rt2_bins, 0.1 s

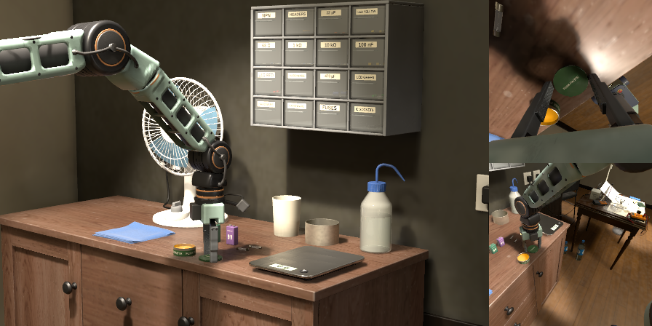R 724 -50 6, 0 0 -100, -56 -83 0, 58. Camera -586 -1299 465, 75 65 -13, 66 -75 0

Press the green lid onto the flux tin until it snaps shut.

0 128 128 128 128 128 128 77
